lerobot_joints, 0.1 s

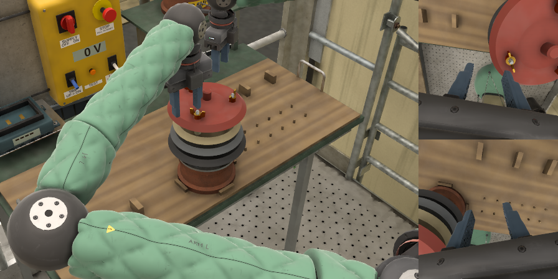R joints 114 25 -110 85 -68 83 30, 867 -58 253, 0 0 -100, 41 -91 0, 46. L joints 109 48 -90 111 107 -98 -120, 695 190 320, 0 0 -100, -7 -100 0, 46. Torso joints 519. Base. Camera -57 746 1043, 58 -48 -66, -63 -78 1
{"right_j1.pos": 113.6, "right_j2.pos": 25.4, "right_j3.pos": -110.2, "right_j4.pos": 84.8, "right_j5.pos": -68.3, "right_j6.pos": 82.6, "right_j7.pos": 29.9, "right_grip.pos": 42, "left_j1.pos": 108.8, "left_j2.pos": 47.9, "left_j3.pos": -90.0, "left_j4.pos": 111.4, "left_j5.pos": 106.5, "left_j6.pos": -98.0, "left_j7.pos": -119.7, "left_grip.pos": 42, "t1.pos": 519.1, "forward.pos": 0.0, "left.pos": 0.0, "turn_left.pos": 0.0}

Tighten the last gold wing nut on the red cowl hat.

{"right_j1.pos": 113.6, "right_j2.pos": 25.4, "right_j3.pos": -110.2, "right_j4.pos": 84.8, "right_j5.pos": -68.3, "right_j6.pos": 82.6, "right_j7.pos": 29.9, "right_grip.pos": 42, "left_j1.pos": 109.8, "left_j2.pos": 52.6, "left_j3.pos": -90.0, "left_j4.pos": 113.1, "left_j5.pos": 107.1, "left_j6.pos": -99.5, "left_j7.pos": -122.3, "left_grip.pos": 42, "t1.pos": 519.3, "forward.pos": 0.1, "left.pos": -0.1, "turn_left.pos": 0.0}
